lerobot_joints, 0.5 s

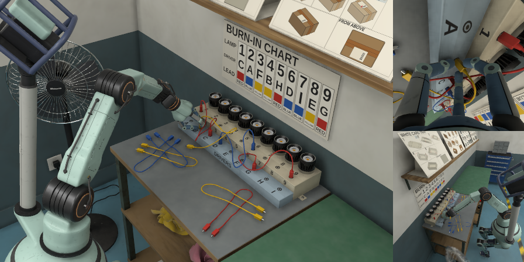R joints -28 29 87 -61 39 91, 626 204 62, 62 -21 -76, 71 -25 65, 20, tips 0 -17 146, 16 9 147, -16 10 147. Torso joints 119. Base. Camera -354 -1086 1161, 49 66 -57, 80 -60 0
{"j1.pos": -28.4, "j2.pos": 28.8, "j3.pos": 87.1, "j4.pos": -61.2, "j5.pos": 38.9, "j6.pos": 90.7, "grip.pos": 14, "thumb_x.pos": 0.0, "thumb_y.pos": -16.8, "thumb_z.pos": 145.9, "index_x.pos": 16.1, "index_y.pos": 9.1, "index_z.pos": 146.7, "middle_x.pos": -15.9, "middle_y.pos": 9.9, "middle_z.pos": 146.8, "t1.pos": 118.7, "forward.pos": 0.0, "left.pos": 0.0, "turn_left.pos": 0.0}

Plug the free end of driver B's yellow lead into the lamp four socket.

{"j1.pos": -28.5, "j2.pos": 26.5, "j3.pos": 87.5, "j4.pos": -57.1, "j5.pos": 39.1, "j6.pos": 84.6, "grip.pos": 25, "thumb_x.pos": 0.0, "thumb_y.pos": -28.4, "thumb_z.pos": 146.8, "index_x.pos": 21.2, "index_y.pos": 12.1, "index_z.pos": 146.7, "middle_x.pos": -20.9, "middle_y.pos": 11.9, "middle_z.pos": 146.8, "t1.pos": 118.7, "forward.pos": 0.0, "left.pos": 0.1, "turn_left.pos": 0.0}
